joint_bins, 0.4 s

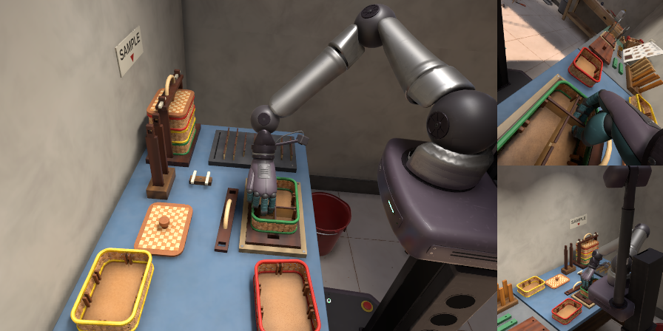R joints 69 80 53 104 -42 48 -98, 388 -81 63, -1 -4 -100, -13 99 -3, 12, tips 15 33 124, 23 60 125, 6 60 125, -10 40 66, -21 39 59. Torso joints 813. Base. Camera 398 548 717, 6 -77 -63, -99 -13 6

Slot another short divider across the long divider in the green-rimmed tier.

132 116 135 135 134 132 133 33 128 128 128 128 128 128 128 128 128 128 128 128 128 128 128 128 128 128 128
